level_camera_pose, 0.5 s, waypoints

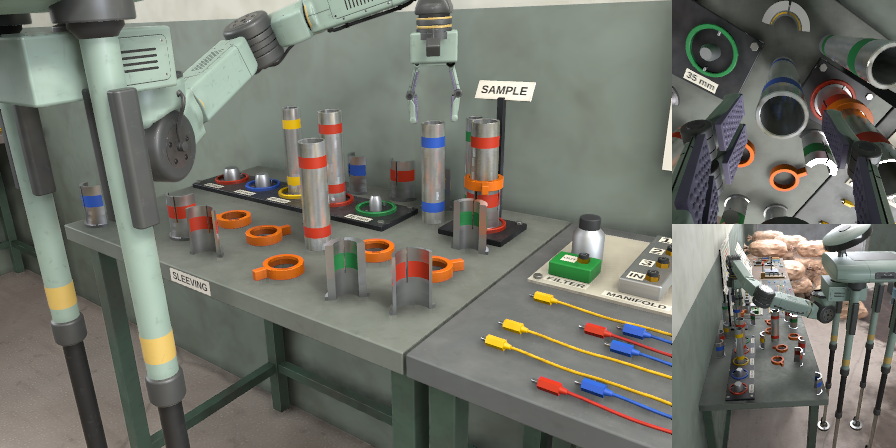R 176 204 1159, 0 100 1, 98 0 -18, 62. Base. Camera 412, -2 34 94, 100 5 0
R544551540500600501598500482062 B500500500

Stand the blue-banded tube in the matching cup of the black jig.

R544562540500600501598500482062
